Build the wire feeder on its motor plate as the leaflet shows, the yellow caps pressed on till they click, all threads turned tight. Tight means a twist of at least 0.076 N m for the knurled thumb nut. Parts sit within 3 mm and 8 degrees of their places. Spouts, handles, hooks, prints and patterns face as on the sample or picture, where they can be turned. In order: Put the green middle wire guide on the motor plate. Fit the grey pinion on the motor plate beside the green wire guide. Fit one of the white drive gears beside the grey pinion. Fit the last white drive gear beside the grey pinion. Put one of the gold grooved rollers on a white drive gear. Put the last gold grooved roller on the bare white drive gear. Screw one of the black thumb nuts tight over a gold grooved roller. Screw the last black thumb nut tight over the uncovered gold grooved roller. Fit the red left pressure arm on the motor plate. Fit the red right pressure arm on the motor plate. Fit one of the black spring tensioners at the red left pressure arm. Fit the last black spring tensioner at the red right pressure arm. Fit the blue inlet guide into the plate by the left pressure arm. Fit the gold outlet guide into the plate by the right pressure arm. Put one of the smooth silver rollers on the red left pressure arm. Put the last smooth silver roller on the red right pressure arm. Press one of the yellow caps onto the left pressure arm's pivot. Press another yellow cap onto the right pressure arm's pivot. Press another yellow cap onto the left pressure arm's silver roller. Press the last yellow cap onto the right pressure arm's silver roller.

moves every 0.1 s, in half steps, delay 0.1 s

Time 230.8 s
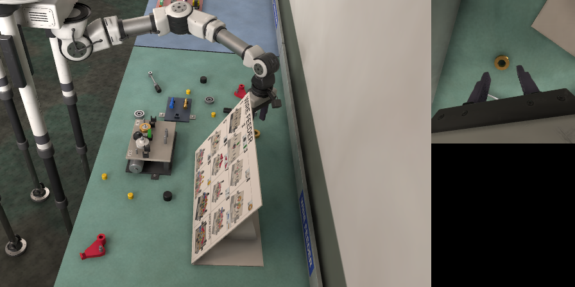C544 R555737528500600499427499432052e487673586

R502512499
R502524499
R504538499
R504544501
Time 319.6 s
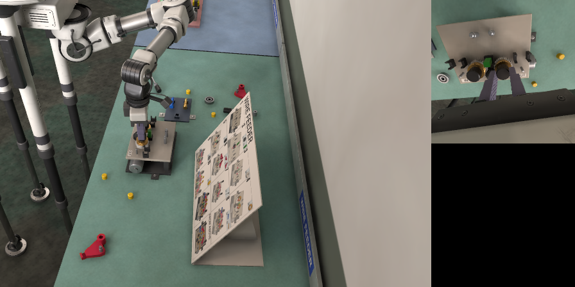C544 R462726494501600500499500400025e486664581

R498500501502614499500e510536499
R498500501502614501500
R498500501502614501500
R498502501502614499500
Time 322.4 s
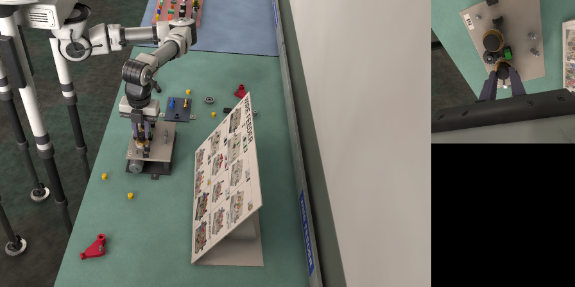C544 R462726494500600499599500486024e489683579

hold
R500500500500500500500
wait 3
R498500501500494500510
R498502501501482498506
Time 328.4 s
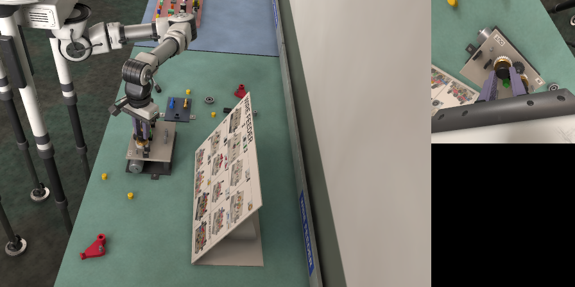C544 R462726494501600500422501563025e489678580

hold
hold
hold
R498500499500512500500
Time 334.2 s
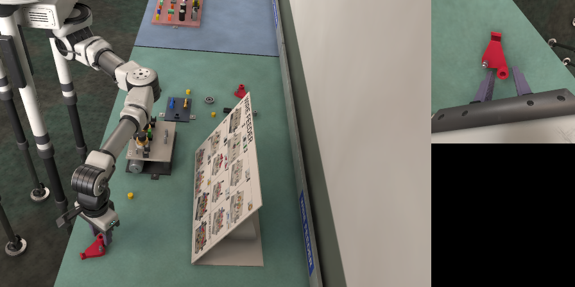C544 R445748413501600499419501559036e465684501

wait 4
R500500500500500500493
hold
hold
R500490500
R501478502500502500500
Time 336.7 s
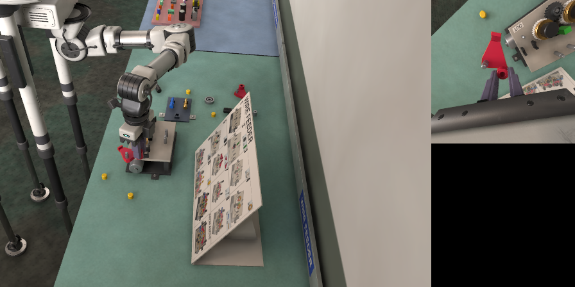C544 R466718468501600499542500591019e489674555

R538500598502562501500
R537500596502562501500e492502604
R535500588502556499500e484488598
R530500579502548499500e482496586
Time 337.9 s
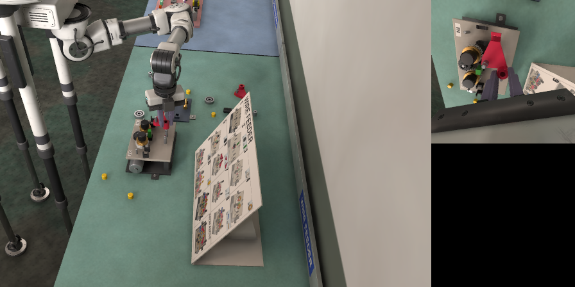C544 R480723505501600500593499536019e485677594

R499500498
R501502498
R501502498
R501504498
R500506500
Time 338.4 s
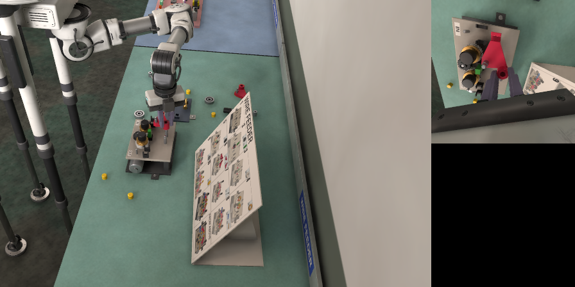C544 R480723504501600500593499536019e485677593

R500508500
R500510500
R500512500
R500512500
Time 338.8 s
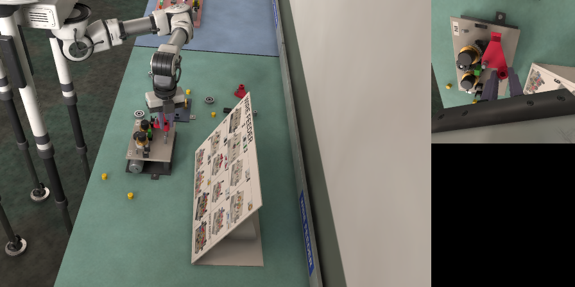C544 R480725504501600500593499536019e485678593

R500510500
R500510500
R500512500
R500512500
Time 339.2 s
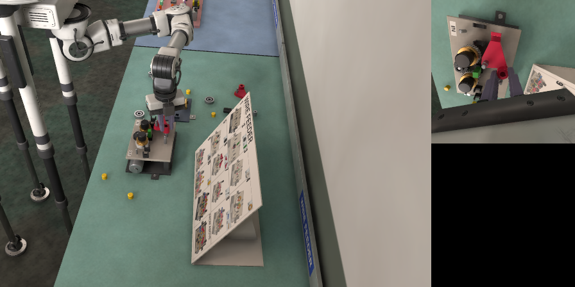C544 R480727504501600500593499536019e485679593

R500512500
R500510500
R500510500
R500510500
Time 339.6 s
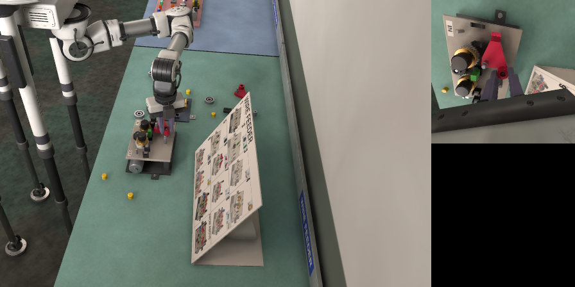C544 R480730504501600500593499536019e486680593

R500512500
R500512500
R500512500
R500508500
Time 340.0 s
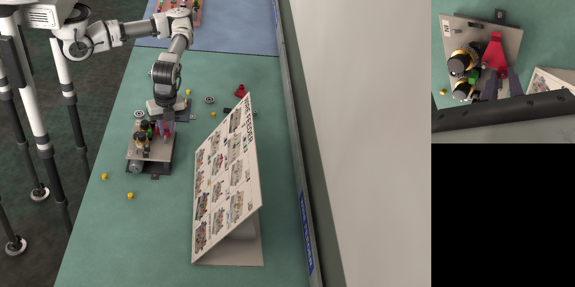C544 R480732504501600500593499536019e486681594

hold
hold
R500500500500500500500
R500500500500500500504
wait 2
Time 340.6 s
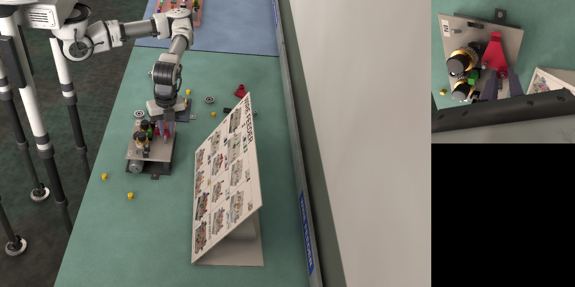C544 R480732504500600500593500536019e486682594

R500500500500500500510
R500500500500500500505
R500498500
R500490500
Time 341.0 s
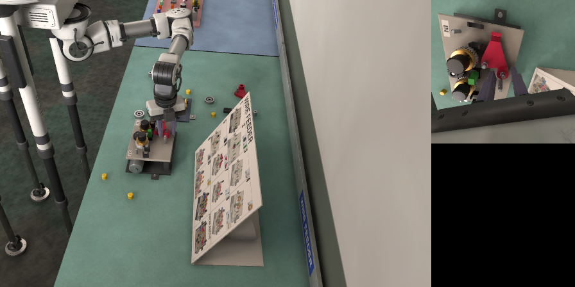C544 R480732504500600500593500536029e486682594

R500478500
R500460500
R504452505500498500500
R514460519500494500500
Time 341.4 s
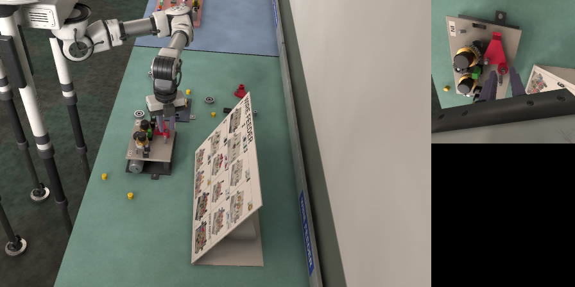C544 R480726504500600500593500536024e485679593

R524474533500484500512
R533486545500470500500
R540492553500454500500
R543498559500442500500
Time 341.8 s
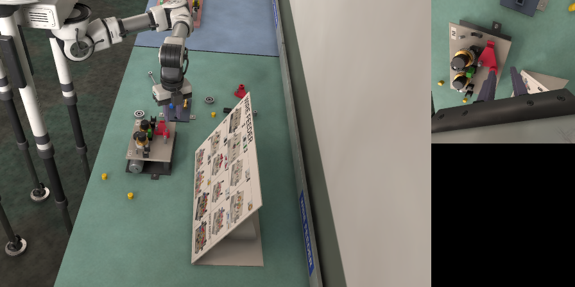C544 R486721512500600500586500551035e483676599

R546500562500436500500
R547502564500434500500
R547504564500434500500
R547506564500434500500
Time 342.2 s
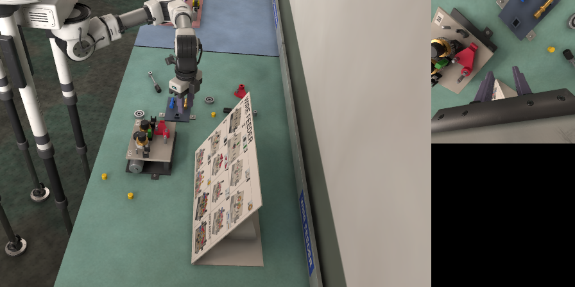C544 R496721525500600500553500585036e477675611

R546506562500434500500
R546508562500434500500
R546510562500436500500
R546512562500436500500
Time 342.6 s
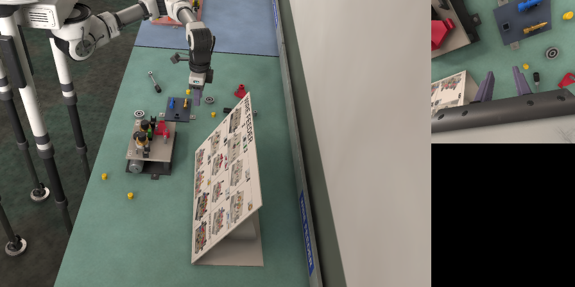C544 R506723538500600500507500600036e471675619

R546512562502434499500
R547512564501434498500
R547512564499434498500
R546512562500434500500
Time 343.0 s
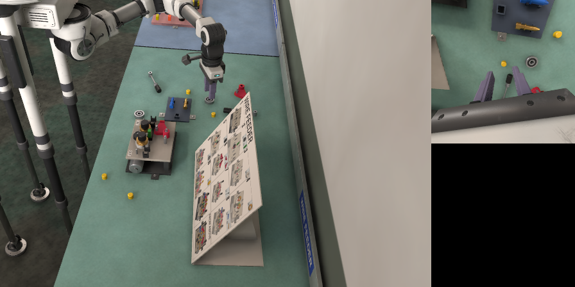C544 R517726553501600500454500589036e465674627

R546514560500434500500
R546514562500434500500
R547512564499434498500
R546512562499434498500
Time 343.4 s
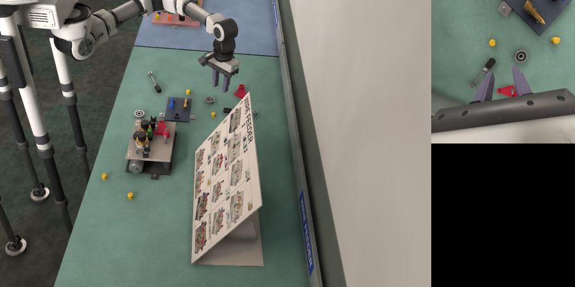C544 R527729566500600500418500557036e462675629

R546512562500434500500
R546514562500434500500
R546514562500436500500
R546512560499438498500
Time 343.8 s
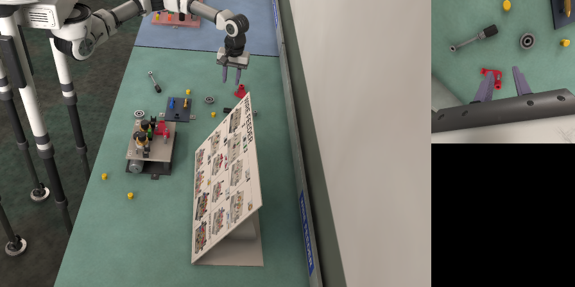C544 R536731580500600500401500511036e462676630

R543510557499444498500
R539510551502456499500
R533510543502472499500
R523508531500486500500
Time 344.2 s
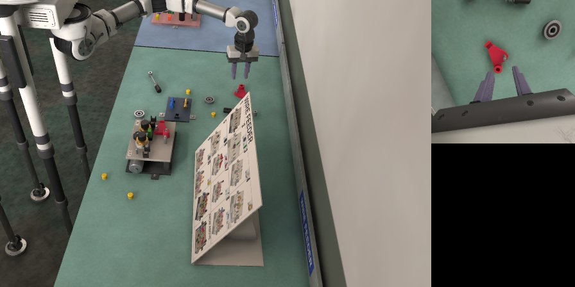C544 R544733590500600500402500480036e463676629

R514504521500492500500
hold
R502500501
hold
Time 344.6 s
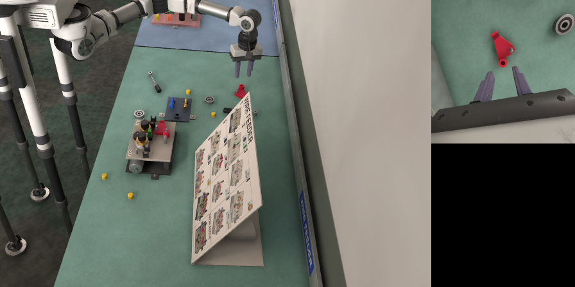C544 R547734593500600500403500475036e464677628

hold
R500512500
R500524500
R498538501
R498544501
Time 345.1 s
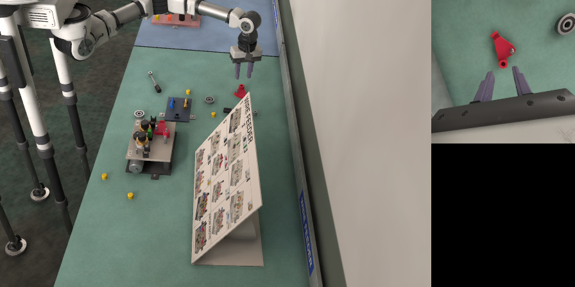C544 R547737593500600500403500475036e464678628

R500542500
R500536500
R500528500
R500518500
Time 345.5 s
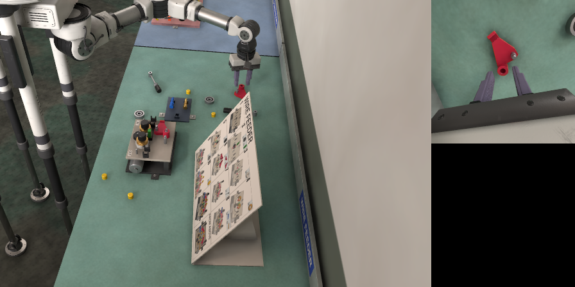C544 R547746593500600500403500475036e464683629

R500508500
hold
hold
R500500500500500500478
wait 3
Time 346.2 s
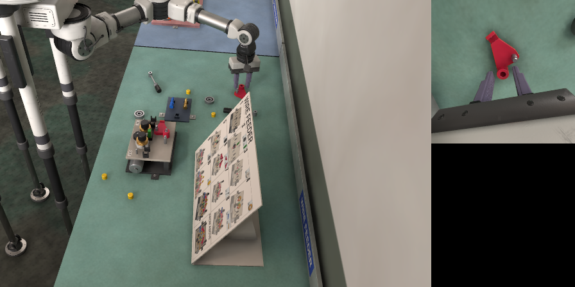C544 R547748593500600500403500475036e464683629

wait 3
R500500500500500500492
hold
hold
R500490500
R498478499e495496504
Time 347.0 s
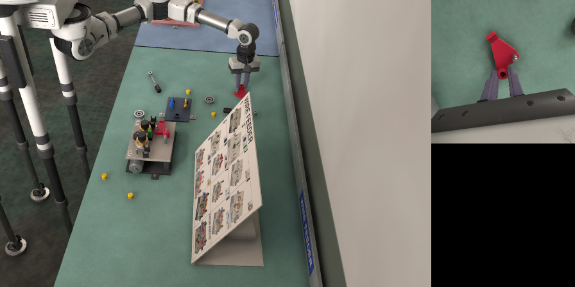C544 R547748593500600500403500475019e464683629

R493458490499502498500
R486444479500504500500
R472440460500510500500
R459446441500514500500
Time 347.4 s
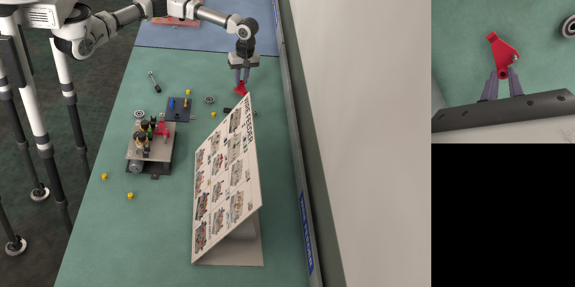C544 R544738590501600500403501477019e463679629

R449456427500516500500
R444466420501518502500
R441472417501518502500
R441474415498518501500
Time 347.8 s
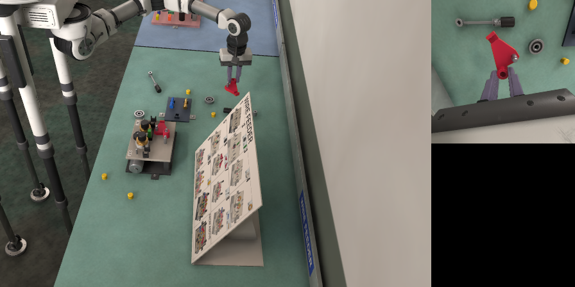C544 R535730577501600501401501488019e462674629

R441474415498518501500
R441474417500518500500
R443472416501516502500
R443474416501516502500
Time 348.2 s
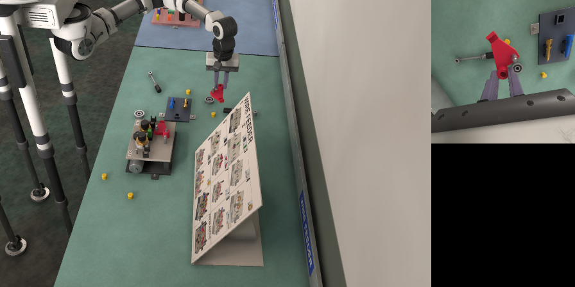C544 R522725559501600500400501501019e463670627

R441476415498518501500
R441480415498518501500
R441484415498518501500
R441488415500518500500
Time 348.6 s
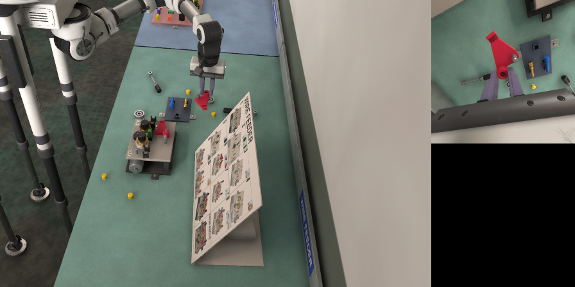C544 R510719541501600500401501514019e468666620

R440492413500518500500
R440496413500518500500
R438498413500518500500
R438498413501518502500
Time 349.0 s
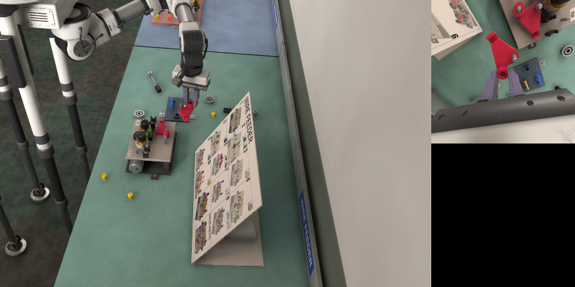C544 R497718523501600500404501527019e475663609

R441498415499516502500
R444502420498514501500
R455510434498512501500
R466518451500508500500
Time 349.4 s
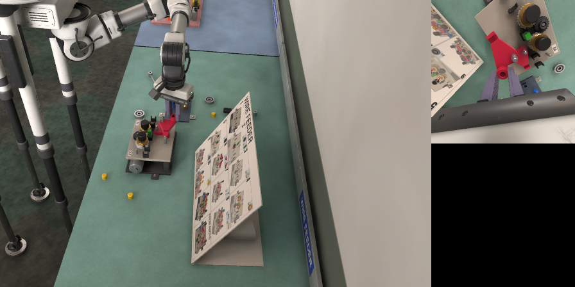C544 R485718505501600500408500538019e481661594

R482522472500504500500
R492522488
R497514497
hold
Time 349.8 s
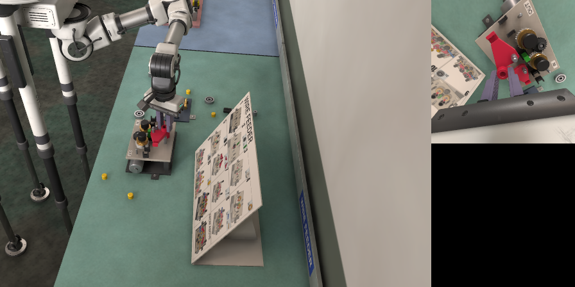C544 R480722498501600500409500542019e484662587

hold
hold
R502500501
R504500501498498501500
R502502501
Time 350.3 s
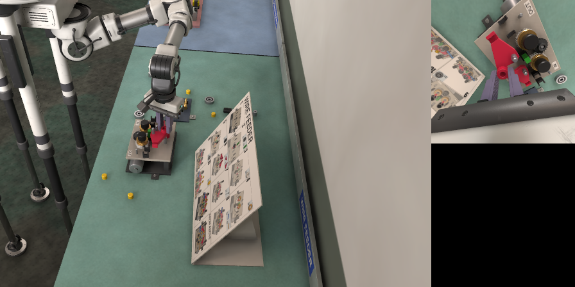C544 R480723498501600500409500542019e484663587

R502504499
R500506500
R500508500
R500510500
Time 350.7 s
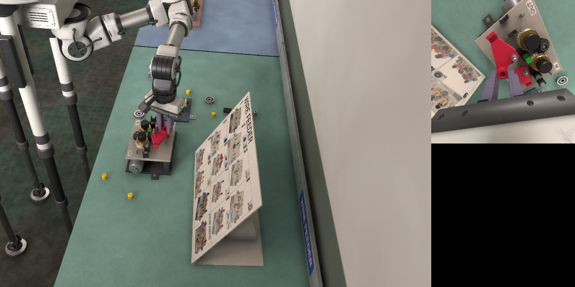C544 R480724498500600499409501541019e484663588

R500512500
R500512500
R500512500
R500512500
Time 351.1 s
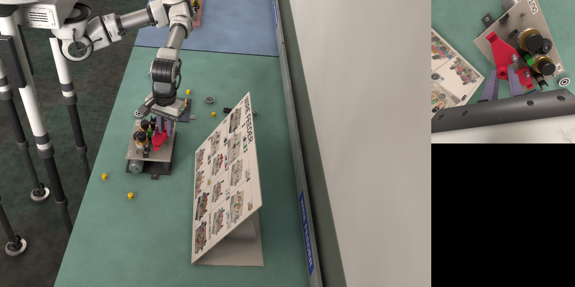C544 R480726498500600499409501541019e484665588

R500512500e503512503
R500512500e503512503
R500512500
R500512500
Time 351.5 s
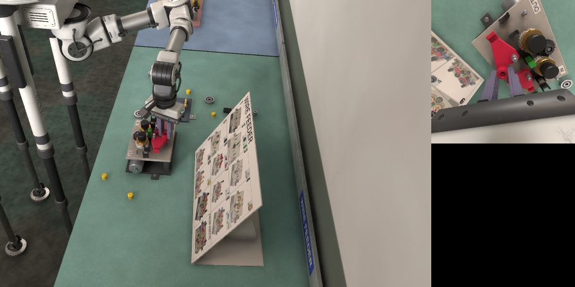C544 R480729498500600499409501541019e485667588

R500510500
R500510500
R500512500
R500512500
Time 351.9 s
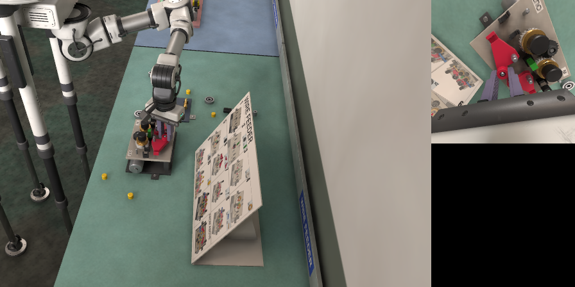C544 R480732498500600499409501541019e485668588

R500512500
R500508500
hold
hold
R500500500
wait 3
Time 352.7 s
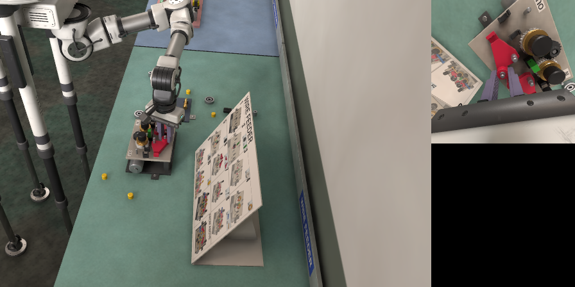C544 R480733498500600499409501541019e485668588

R500500500500500500510
R500500500500500500506
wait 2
R500498500
R500490500
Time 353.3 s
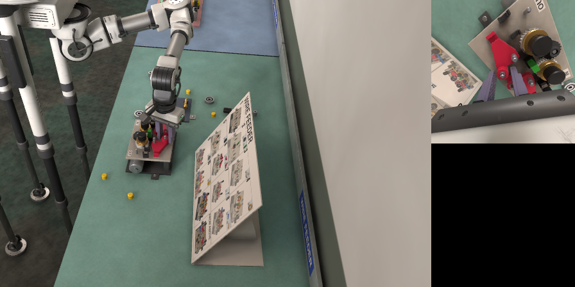C544 R480733498500600499409501541028e485668588

R500474500
R501456502
R508450506
R523460516500504500500
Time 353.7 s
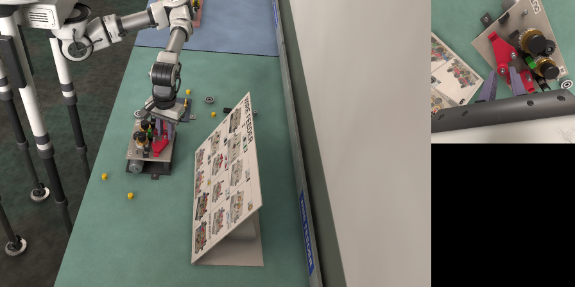C544 R480727498500600499409501541025e485666588

R542476532500510500504
R563488549500516500500
R576496558500522500500
R586504563500526500500
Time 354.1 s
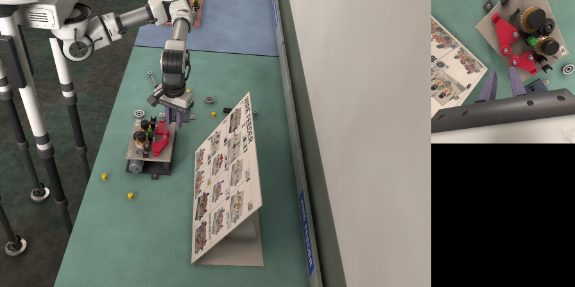C544 R489721504501600499412501547025e482665594

R589510565500528500500
R589516567500530500500
R587520565502530499500
R587522565502530499500
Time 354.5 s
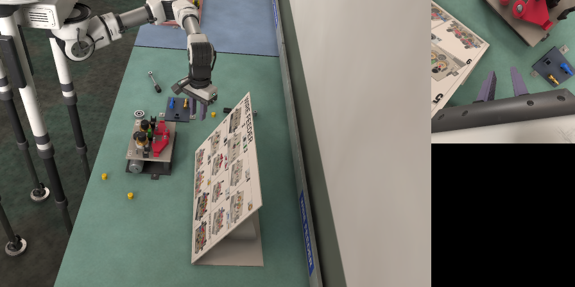C544 R510723519500600499425501566029e479672605

R587524565500530500500
R589524565499528498500
R587524565501528498500
R587522565501530498500
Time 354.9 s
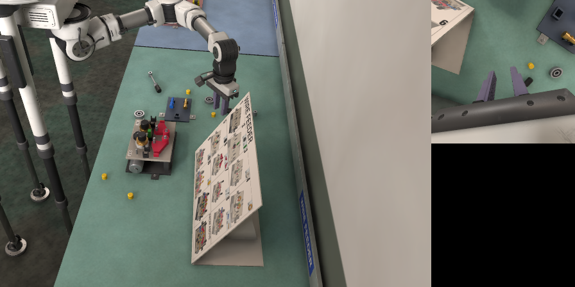C544 R526728531500600499438501579029e478676608

R587522565500530500500
R586524563500528500500
R583524560501526498500
R573520552501522498500
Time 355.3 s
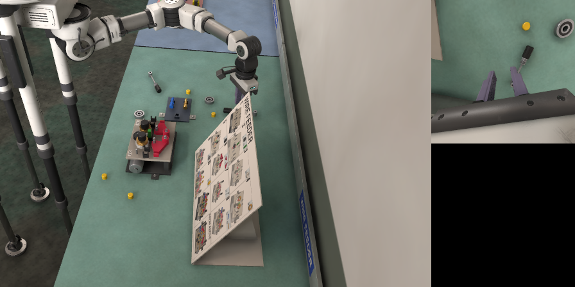C544 R544733546499600499456501590029e479679608

R559514542499516498500
R541510528
R523506516500504500500
R510502506502502499500
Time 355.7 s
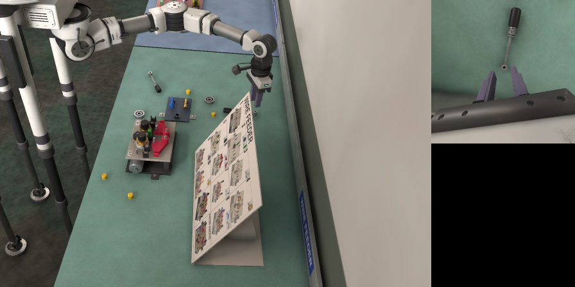C544 R557737555500600499467501595029e482682604

R502500501
hold
hold
R499512498
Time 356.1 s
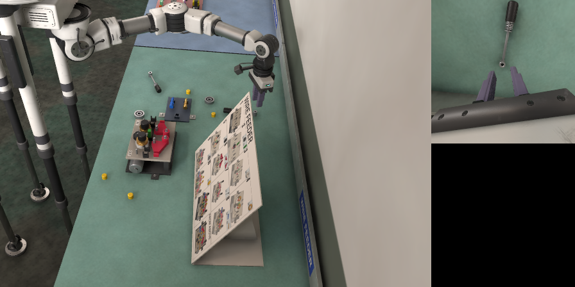C544 R558737556500600499468501595029e482682603

R501524498500502500500
R501538498
R502544499
R500544500
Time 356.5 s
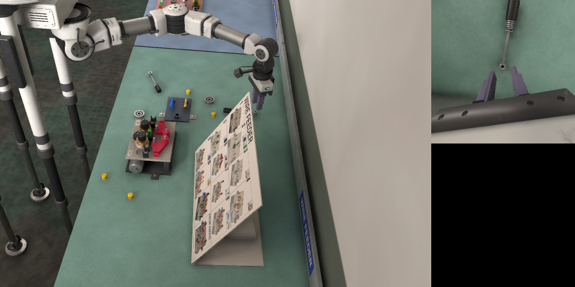C544 R558741556500600499469501595029e482684603

R500536500
R500528500
R502518499499502498500
hold
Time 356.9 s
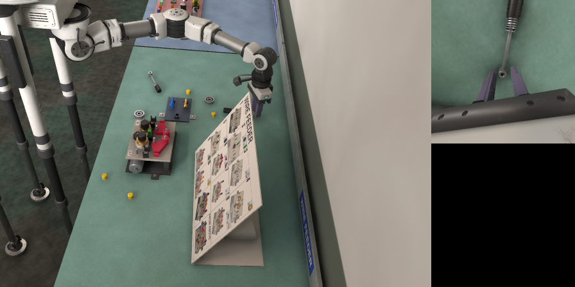C544 R558750555500600499469501595029e482688603

R498502501500500500500
hold
hold
R500500500500500500479
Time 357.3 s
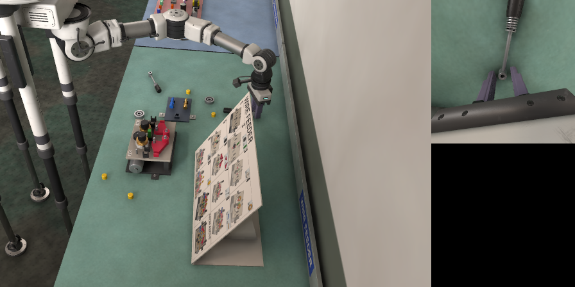C544 R558750555500600499469501595029e482688604

hold
hold
hold
hold
hold
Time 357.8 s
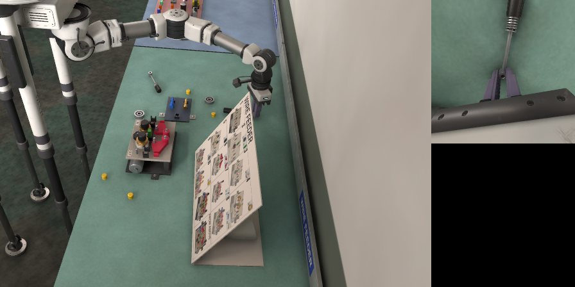C544 R558750555500600499469501595013e482688604

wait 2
R500490500
R498478499500498500500
R491460498500488500500
R483448499500476500500
R468444498500460500500
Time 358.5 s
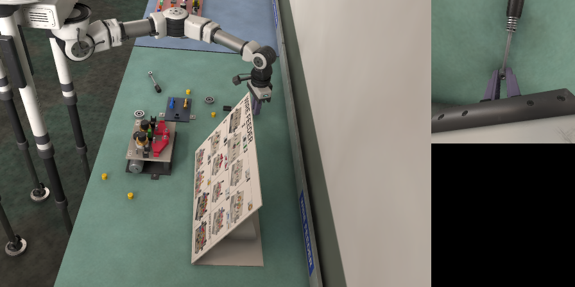C544 R557744555501600499464501593013e481684605

R455448496499448502500
R445456495499438502500
R436462495501434502500
R432468494501434502500e473484539
